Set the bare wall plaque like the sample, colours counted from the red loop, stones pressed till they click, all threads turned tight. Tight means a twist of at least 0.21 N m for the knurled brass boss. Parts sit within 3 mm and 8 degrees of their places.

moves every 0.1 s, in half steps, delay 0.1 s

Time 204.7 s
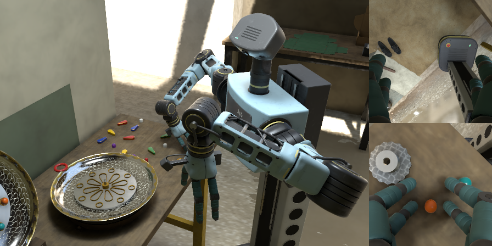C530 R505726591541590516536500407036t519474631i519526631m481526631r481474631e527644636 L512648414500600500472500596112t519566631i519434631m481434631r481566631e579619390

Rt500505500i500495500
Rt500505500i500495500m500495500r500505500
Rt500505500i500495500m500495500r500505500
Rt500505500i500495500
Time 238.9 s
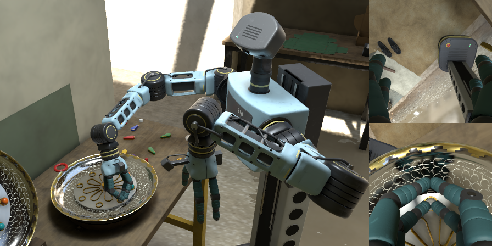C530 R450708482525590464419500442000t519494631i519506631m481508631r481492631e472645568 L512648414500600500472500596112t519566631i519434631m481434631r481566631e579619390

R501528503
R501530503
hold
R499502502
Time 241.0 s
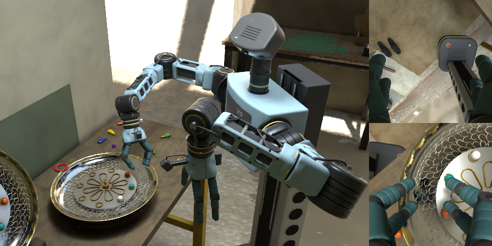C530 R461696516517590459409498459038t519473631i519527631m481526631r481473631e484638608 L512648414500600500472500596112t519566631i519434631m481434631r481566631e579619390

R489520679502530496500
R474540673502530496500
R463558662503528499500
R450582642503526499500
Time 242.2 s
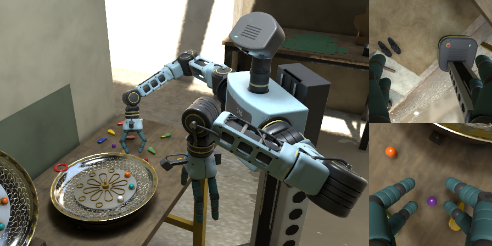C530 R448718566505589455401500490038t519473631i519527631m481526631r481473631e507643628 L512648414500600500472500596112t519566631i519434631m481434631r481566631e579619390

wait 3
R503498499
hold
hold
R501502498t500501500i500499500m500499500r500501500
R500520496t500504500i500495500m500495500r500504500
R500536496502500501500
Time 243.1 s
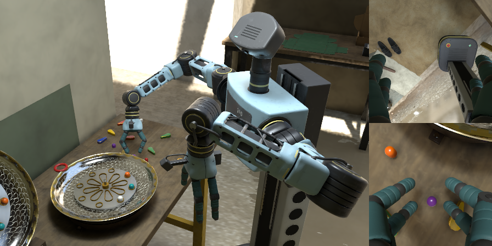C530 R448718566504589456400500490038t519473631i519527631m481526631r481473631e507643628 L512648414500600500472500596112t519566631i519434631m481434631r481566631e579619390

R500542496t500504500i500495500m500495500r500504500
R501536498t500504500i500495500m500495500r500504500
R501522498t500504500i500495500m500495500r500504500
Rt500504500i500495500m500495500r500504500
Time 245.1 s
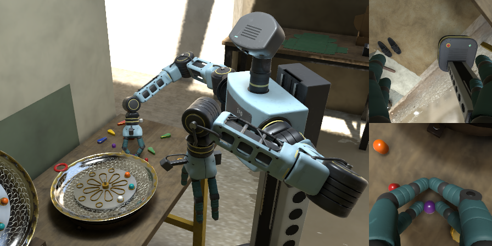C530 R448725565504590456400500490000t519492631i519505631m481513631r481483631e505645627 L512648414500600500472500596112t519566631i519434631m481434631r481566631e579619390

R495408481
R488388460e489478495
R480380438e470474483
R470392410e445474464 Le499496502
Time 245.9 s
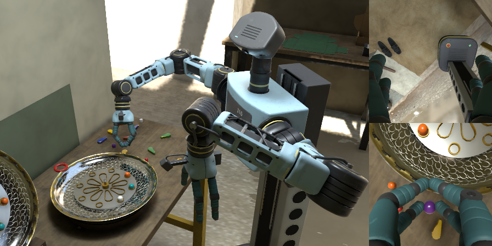C530 R441698547504590457400500490000t519492631i519505631m481514631r481483631e496639621 L512648414500600500472500596112t519566631i519434631m481434631r481566631e579618390

R459532373t500502499
R470550401i500496498
R478554433
R489544463
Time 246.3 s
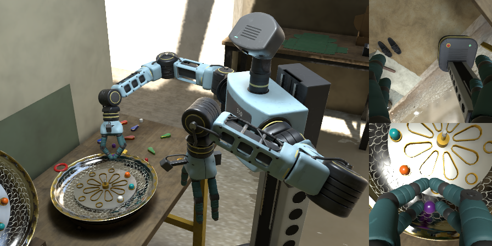C530 R434701527505590457401501490000t519492631i519505631m481514631r481483631e483639606 L512648414500600500472500596112t519566631i519434631m481434631r481566631e580619390

R495530485
hold
hold
R502502501
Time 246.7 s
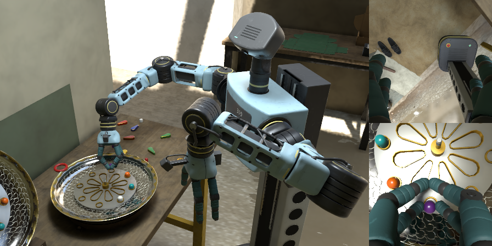C530 R433706522505590456400500490000t519492631i519505631m481514631r481483631e481641602 L512648414500600500472500596112t519566631i519434631m481434631r481566631e580619390

hold
hold
R501504503
R501508503i500497498
R499514502
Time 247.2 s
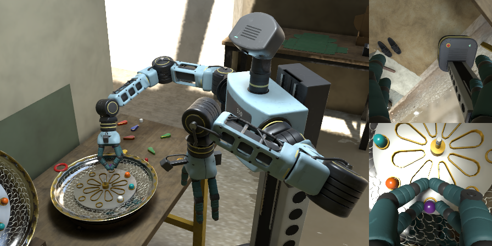C530 R432707522504590456400500490000t519492631i519505631m481514631r481483631e481641602 L512648414500600500472500596112t519566631i519434631m481434631r481566631e580619390

R501516503t500501499
R501514503
R501510503
hold
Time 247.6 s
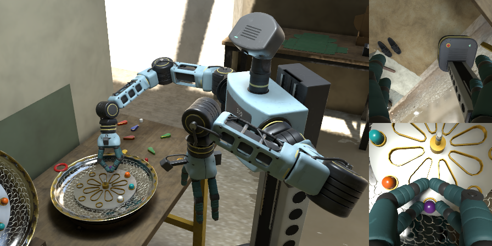C530 R432709522504590456400500490000t519492630i519505630m481514631r481484631e480642601 L512648414500600500472500596112t519566631i519434631m481434631r481566631e580619390

hold
R502500501
Rt500502499
hold
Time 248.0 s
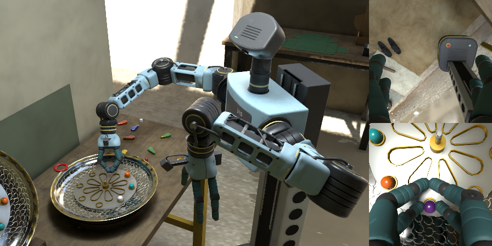C530 R432710522504590456400500490000t519492630i519505630m481514631r481484631e480642601 L512648414500600500472500596112t519566631i519434631m481434631r481566631e580619390

hold
Rt500501500i500498499m500496498r500504499
Rt500496500i500505500m500500499r500501499
Rt500489501i500513501m500505500r500497500
Rt500488501i500515501m500506500r500496500
Rm500506501r500496501
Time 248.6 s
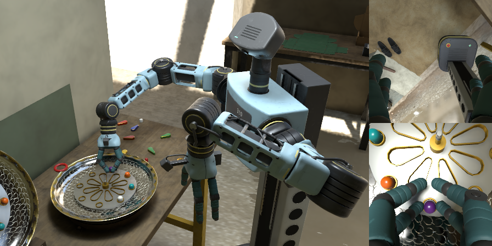C530 R432710522504590456400500490010t519486631i519512631m481516631r481482630e480642601 L512648414500600500472500596112t519566631i519434631m481434631r481566631e580619390

Rm500504500
Rt500499500m500502500r500499500
hold
R502496501
R502494501
R502484501
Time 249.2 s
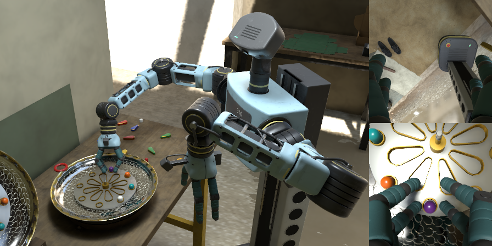C530 R432710522504590456400500490025t519479631i519521631m481521631r481479631e480642601 L512648414500600500472500596112t519566631i519434631m481434631r481566631e580619390

R504472502
R506466502
hold
hold
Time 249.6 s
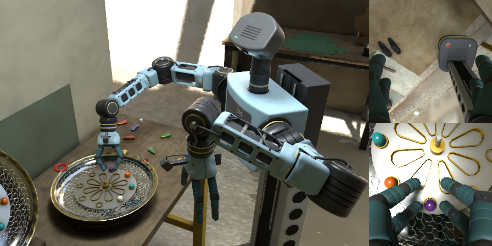C530 R432707522504590456400500490025t519479631i519521631m481521631r481479631e481641602 L512648414500600500472500596112t519566631i519434631m481434631r481566631e580619390

hold
hold
hold
R502498501t500505500i500495500m500495500r500504500
R502496501
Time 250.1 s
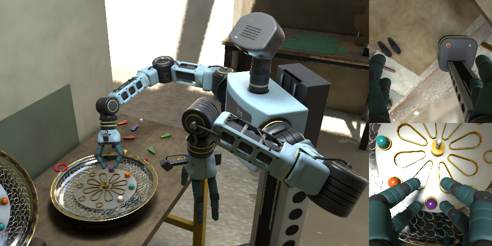C530 R433705522504590456400500490025t519479631i519521631m481521631r481479631e481641602 L512648414500600500472500596112t519566631i519434631m481434631r481566631e580619390

Rt500505500i500495500m500495500r500504500
Rt500505500i500495500m500495500r500504500
R499502502t500505500i500495500m500495500r500504500
R501506503t500505500i500495500m500495500r500504500
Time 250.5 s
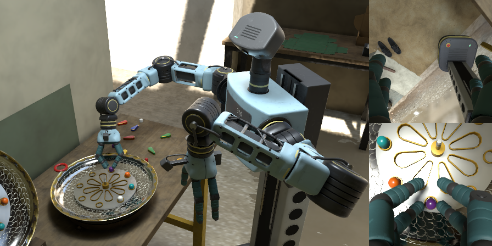C530 R433705522504590456400500490014t519485631i519516631m481515631r481484631e481641602 L512648414500600500472500596112t519566631i519434631m481434631r481566631e580619390

R502510501t500505500i500495500m500495500r500504500
R502512501t500505500i500495500m500495500r500504500
R502512501t500505500i500495500m500495500r500504500
R502512501t500505500i500495500m500495500r500504500
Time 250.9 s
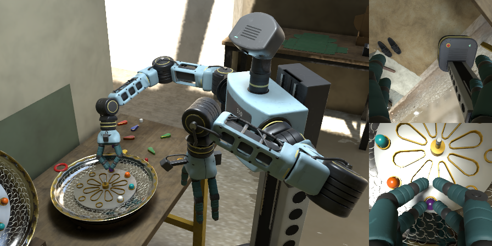C530 R432706522504590456400500490002t519491631i519510631m481510631r481488631e481641602 L512648414500600500472500596112t519566631i519434631m481434631r481566631e580619390

R502512501t500503500i500496500m500496500r500504500
R502514501m500500499r500504501
R504518502t500502499i500498499m500499500r500501500
R502522501t500505498i500493497m500494498r500505498
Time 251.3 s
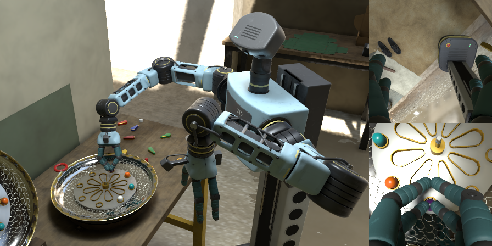C530 R432707522504590456400500490000t519494632i519508632m481507631r481491631e481642602 L512648414500600500472500596112t519566631i519434631m481434631r481566631e580619390

R501526503
R501530503
R501532503m500494498
hold
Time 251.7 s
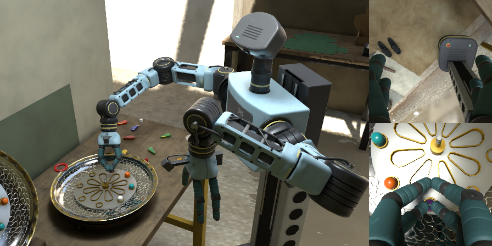C530 R432708522503590456400499490000t519495632i519507632m481508631r481491631e480642601 L512648414500600500472500596112t519566631i519434631m481434631r481566631e579618390

R499502502
R501500503
Ri500494497
R501502503t500503498
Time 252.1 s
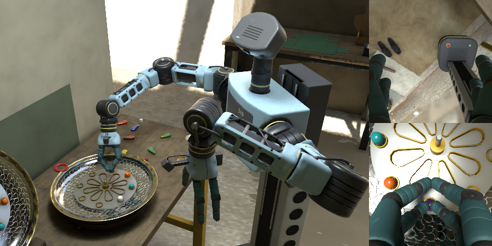C530 R432708522504590457400499490000t519495632i519507632m481507630r481491631e480642601 L512648414500600500472500596112t519566631i519434631m481434631r481566631e579618390

hold
Ri500495497
R504500502t500502498m500495498r500504498
R504486502t500495500i500504500m500503500r500498500
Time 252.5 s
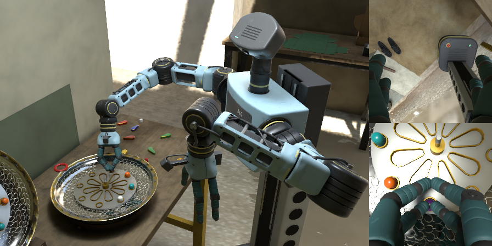C530 R432708522504590457400500490000t519495631i519507631m481507631r481491631e481642602 L512648414500600500472500596112t519566631i519434631m481434631r481566631e579619390

R502468512t500483500i500515500m500514500r500488500
R497450544t500478500i500521500m500519500r500483500
R492444583m500517500r500484500
R484458623t500491500
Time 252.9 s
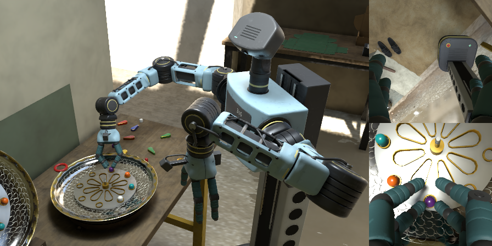C530 R432704524504590457400500490020t519481631i519518631m481517631r481483631e482641603 L512648414500600500472500596112t519566631i519434631m481434631r481566631e580619390

R479480649i500504500e545496564
R477504666e547500558
R475522669t500501500e541506547
R477536670i500499500e536510539
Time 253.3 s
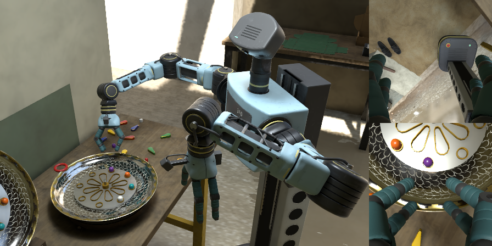C530 R429699545504590456400500490039t519472631i519528631m481526631r481473631e489640613 L512648414500600500472500596112t519566631i519434631m481434631r481566631e580619390

R477550666
R479564660
R482572644
R487572616
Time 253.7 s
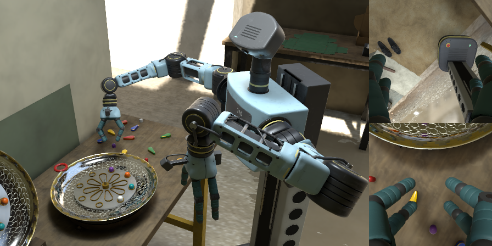C530 R425706571504589456400500490038t519473631i519527631m481527631r481473631e494642619 L512648414500600500472500596112t519566631i519434631m481434631r481566631e580619390

R491564580500500500500
R496546546
hold
R501512507502500501500
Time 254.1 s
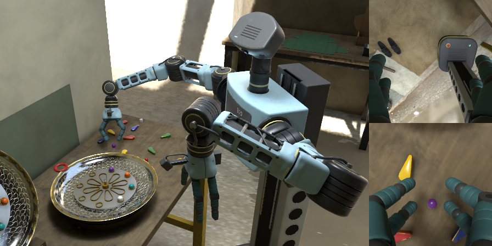C530 R423717586505589455401500490038t519473631i519527631m481527631r481473631e494646618 L512648415500600500472500596112t519566631i519434631m481434631r481566631e580619390

R502504501
hold
hold
hold
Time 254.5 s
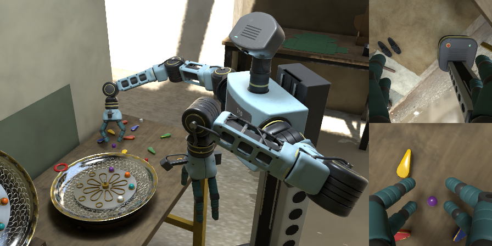C530 R423718587505590456401500490038t519473631i519527631m481527631r481473631e493647618 L512648414500600500472500596112t519566631i519434631m481434631r481566631e580618390

R499518497t500505500i500495500m500495500r500504500
R498536495502500501500
R498542495t500505500i500495500r500504500
R500534496t500505500i500495500m500495500r500504500
R500522500t500505500i500495500m500496500r500504500
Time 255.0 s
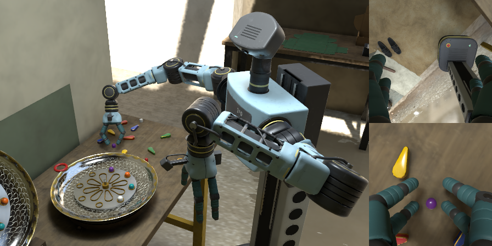C530 R422722586505590456401500490029t519478631i519523631m481523631r481476631e492648616 L512648414500600500472500596112t519566631i519434631m481434631r481566631e580618390

Rt500505500i500495500m500496500r500504500
Rt500505500i500495500m500496500r500504500
R503500499t500505500i500495500m500496500r500504500
Rt500505500i500495500m500496500r500504500
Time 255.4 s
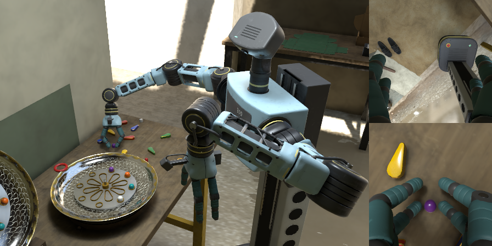C530 R422725586504590456401500490018t519483631i519517631m481518631r481480631e491649615 L512648414500600500472500596112t519566631i519434631m481434631r481566631e580618390

Rt500505500i500495500m500496500r500504500
Rt500505500i500495500m500496500r500504500
Rt500505500i500495500m500501500r500499500
Rt500505500i500495500m500501500r500499500
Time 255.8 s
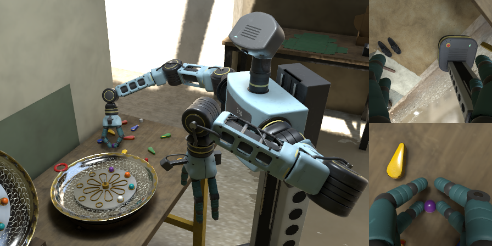C530 R422725586504590457401500490006t519490631i519512631m481515631r481484631e491649615 L512648414500600500472500596112t519566631i519434631m481434631r481566631e580618390

Rt500505500i500495500
Ri500495500
Rt500502499i500496499m500495499r500505499
Rt500504498i500494497m500493498r500507498
Rm500493498
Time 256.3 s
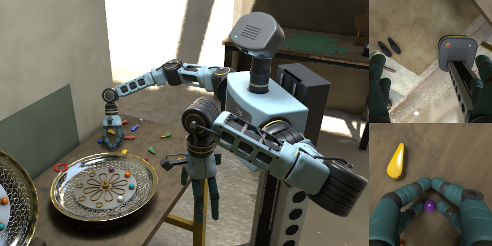C530 R422725586504590457401500490000t519494631i519507632m481515631r481484631e491649615 L512648414500600500472500596112t519566631i519434631m481434631r481566631e580618390

R502496501
R502484501i500495498
R502468496
R505438478
R506412455e505464513
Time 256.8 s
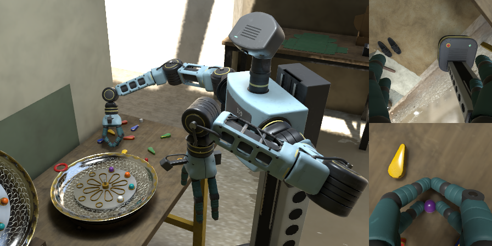C530 R422724586504590457401500490000t519495631i519507631m481514631r481484631e492649616 L512648414500600500472500596112t519566631i519434631m481434631r481566631e580618390

R509398421
R510398392t500503499i500495498
R514410367
R514424352i500496498
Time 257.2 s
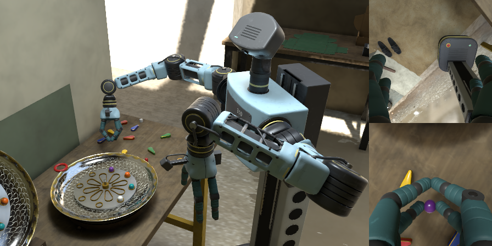C530 R423710576504590457400500490000t519495631i519507631m481514631r481484631e493643618 L512648415500600500472500596112t519566631i519434631m481434631r481566631e580619390

R515440344
R515454337t500502499e455482451
R517464334e454484440
R518474332e449486429
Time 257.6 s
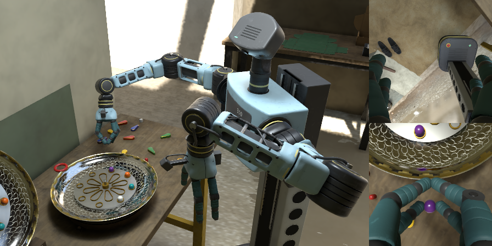C530 R424699552504590457400500490000t519495631i519507631m481514631r481484631e488640613 L512648414500600500472500596112t519566631i519434631m481434631r481566631e579618390

R518482332e447486418
R518490332
R518496332
R518504332
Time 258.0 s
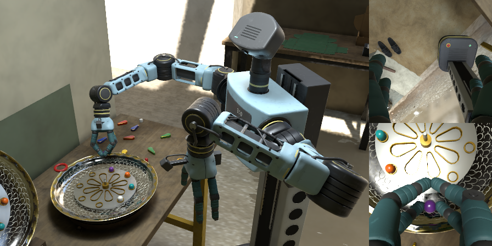C530 R426696526505590457401500490000t519494631i519507631m481514631r481484631e480638601 L512648414500600500472500596112t519566631i519434631m481434631r481566631e580619390

R516512331
R515520333e470508369
R515528337
R515538348
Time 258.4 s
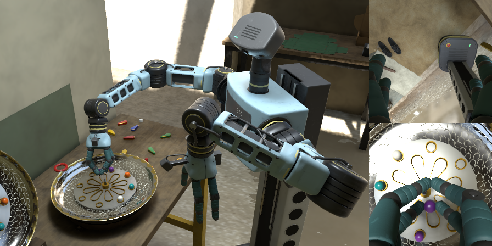C530 R429697499505590457401501490000t519494631i519507631m481514631r481484631e473639583 L512648414500600500472500596112t519566631i519434631m481434631r481566631e580619390

R514542376
R511542410
R506534448
R501524477
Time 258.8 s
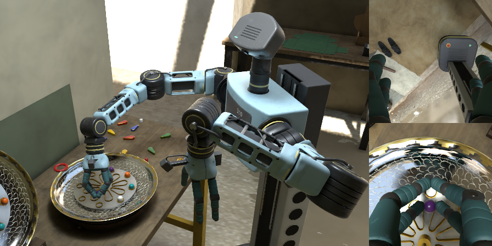C530 R431703478505590457401501490000t519494631i519507631m481514631r481484631e472642563 L512648414500600500472500596112t519566631i519434631m481434631r481566631e580619390

hold
hold
Ri500497498
hold
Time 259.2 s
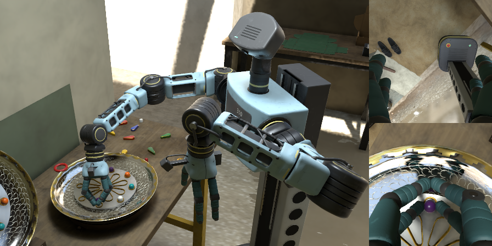C530 R431707474505590457401500490000t519494631i519507631m481514631r481484631e473644560 L512648414500600500472500596112t519566631i519434631m481434631r481566631e580619390

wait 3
R502498505t500501499
hold
hold
Rt500502499
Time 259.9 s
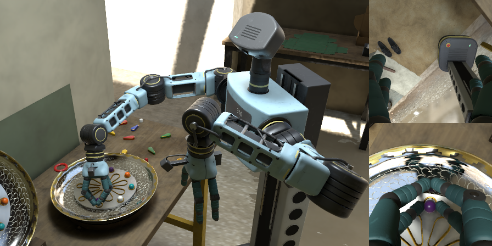C530 R431707475504590457401500490000t519494631i519508630m481514631r481484631e473644560 L512648414500600500472500596112t519566631i519434631m481434631r481566631e580619390

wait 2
R502504505
R502510505
R502514505
R501516503
R501514503
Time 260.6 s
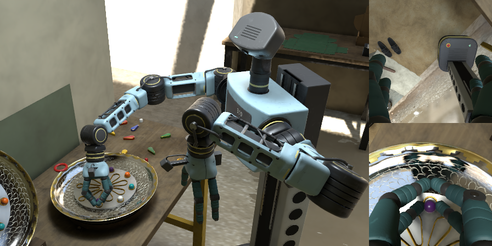C530 R431708475504590457401500490000t519494630i519508630m481514631r481484631e473645560 L512648414500600500472500596112t519566631i519434631m481434631r481566631e580619390

R501510503
hold
hold
hold
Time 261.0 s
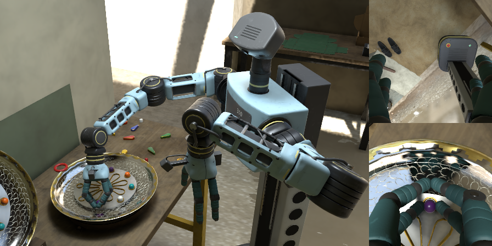C530 R431710475505590457401500490000t519494630i519508630m481514631r481484631e473646560 L512648414500600500472500596112t519566631i519434631m481434631r481566631e580619390

hold
R501496503t500498500i500501500m500497499r500503499
R501494503t500490501i500508501m500502500r500499500
R503488503t500485501i500513501m500505500r500496500
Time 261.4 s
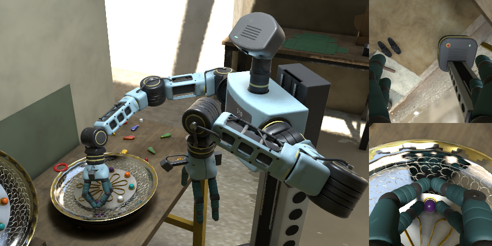C530 R431710475504590457401500490000t519493631i519508630m481514631r481484631e473646560 L512648414500600500472500596112t519566631i519434631m481434631r481566631e580619390

R503476503m500506500
R504468502t500493500r500497500
R504472502e501482503
R504482502m500501500
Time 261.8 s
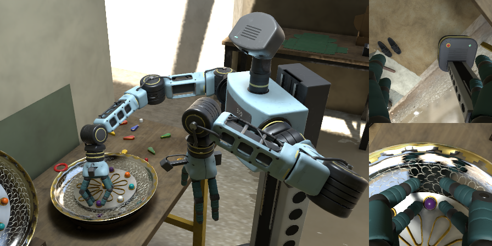C530 R431706475504590457400500490024t519480631i519520631m481520631r481480631e473645561 L512648414500600500472500596112t519566631i519434631m481434631r481566631e580619390

Rt500501500i500500499
Ri500499500
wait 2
Rt500506500i500495500m500495500r500505500
Ri500494500
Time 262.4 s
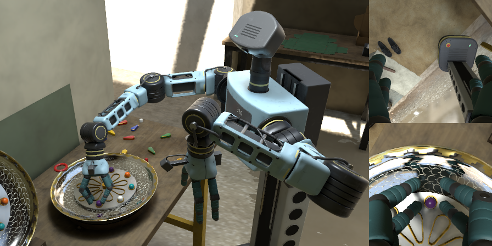C530 R431705475504590457401500490023t519480631i519520631m481520631r481480631e472643561 L512648414500600500472500596112t519566631i519434631m481434631r481566631e580618390

Rt500506500m500495500
Rt500506500i500495500m500495500r500505500
R501500503498500499500t500506500i500495500m500495500r500505500
R501504503t500506500i500495500m500495500r500505500
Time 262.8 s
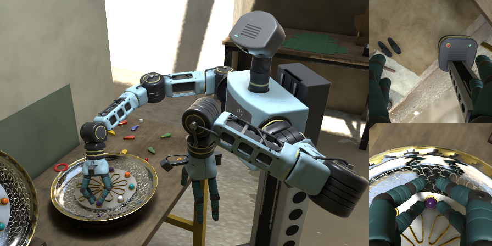C530 R431705475504590457401500490011t519487631i519514631m481515631r481485631e472643561 L512648414500600500472500596112t519566631i519434631m481434631r481566631e580618390

R501508503t500506500i500494500m500495500r500505500
R501512503t500505500i500494500m500495500r500505500
R502512501i500494500m500495500r500505500
R502514501m500495500r500505500
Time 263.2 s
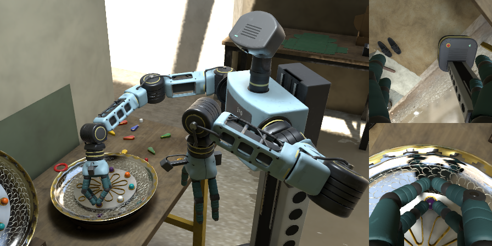C530 R431706475505590456401500490000t519494632i519508632m481509631r481491631e473644561 L512648414500600500472500596112t519566631i519434631m481434631r481566631e580618390

R503514503t500504498i500495498m500497499r500503499
R503518503t500506498i500494497m500495498r500505498
R501520503m500495497
R501524503t500505498i500494497
